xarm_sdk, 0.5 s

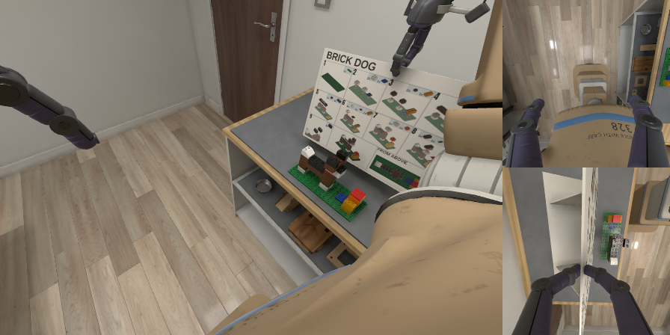R 263 -639 362, 0 0 -100, 0 100 0, 0, tips 0 -12 145, 0 2 146. L 278 51 466, 0 0 -100, 0 -100 0, 126, tips 0 75 146, 0 -74 147. Base. Head -38 48. Camera 82 -52 576, 53 -41 -74, -62 -79 0
right.set_servo_cartesian([263.2, -638.9, 362.1, 180.0, 0.0, 179.8])
right.set_gripper_position(0)
right.move_thumb(0.0, -12.0, 145.0)
right.move_index(0.0, 2.2, 145.5)
left.set_servo_cartesian([278.0, 50.8, 465.6, -179.9, 0.1, 0.0])
left.set_gripper_position(850)
left.move_thumb(0.0, 74.6, 146.0)
left.move_index(0.0, -74.1, 146.5)
base.move(0.0, 0.0, 0.0)
head.move(-38.0, 47.9)

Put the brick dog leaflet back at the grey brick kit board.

right.set_servo_cartesian([260.0, -631.9, 339.5, 180.0, 0.0, 180.0])
right.move_thumb(0.0, 0.6, 139.6)
right.move_index(0.0, -18.4, 133.0)
left.set_servo_cartesian([277.3, 50.9, 465.8, -179.9, 0.1, 0.0])
base.move(0.0, -0.3, 0.0)
